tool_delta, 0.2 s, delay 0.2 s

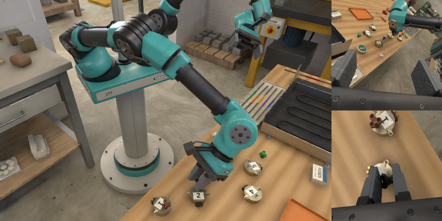R 90 580 387, -52 82 -26, -46 -1 89, 21. L 307 401 848, -18 20 -96, -92 -39 9, 94. Camera 1444, 0 64 77, 100 0 0

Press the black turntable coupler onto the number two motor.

R494500509500500500479
